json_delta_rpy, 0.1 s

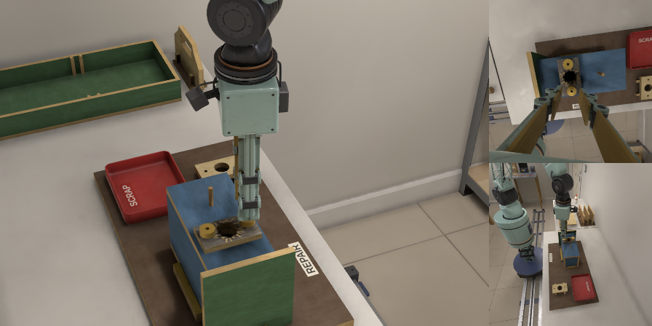R 469 -375 242, 0 0 -100, -26 -97 0, 40. Camera 834 547 1094, -29 -73 -62, -93 37 0

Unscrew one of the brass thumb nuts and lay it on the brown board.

{"arm": {"position": {"x": -1.3, "y": -0.4, "z": -7.9}}}
